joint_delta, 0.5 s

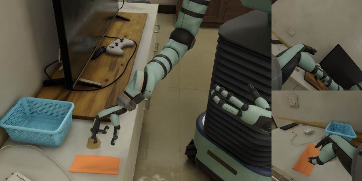R joints 37 11 -13 83 -8 -48 107, 659 -144 61, 46 47 -75, 72 -70 0, 24, tips 13 14 105, 13 65 105, 5 37 63. L joints 33 59 -43 110 -2 44 109, 446 91 282, -32 -93 17, -94 29 -16, 81, tips 13 10 103, 18 -89 104, 3 -89 105. Torso joints 24. Camera 928 348 614, -51 -65 -56, -79 61 1

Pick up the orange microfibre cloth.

R553518468388455561567499t500500500i500501500m500500500 L501495496490497507499500
